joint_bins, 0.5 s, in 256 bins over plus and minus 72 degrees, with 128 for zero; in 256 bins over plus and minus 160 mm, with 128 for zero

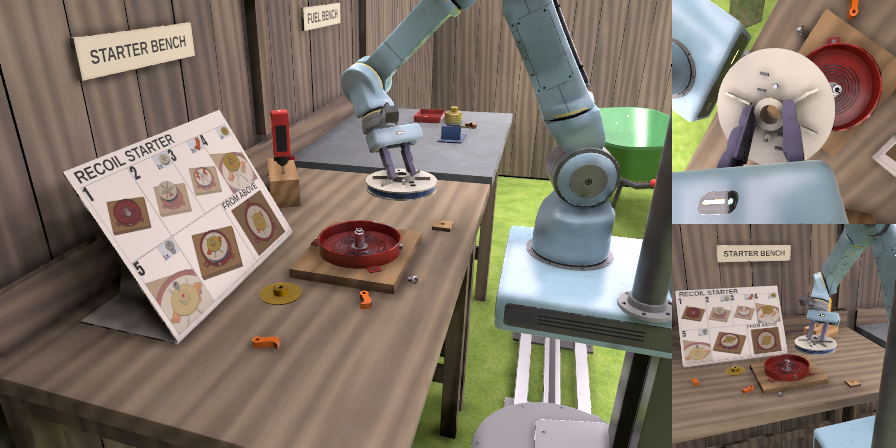R joints -9 19 -3 117 5 85 10, 400 130 1011, -41 41 -81, 71 71 0, 32. Torso joints 489. Base. Camera 143 1108 1351, 33 -85 -41, -94 -35 -3

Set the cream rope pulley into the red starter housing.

117 138 125 119 156 107 159 0 128 128 128 128
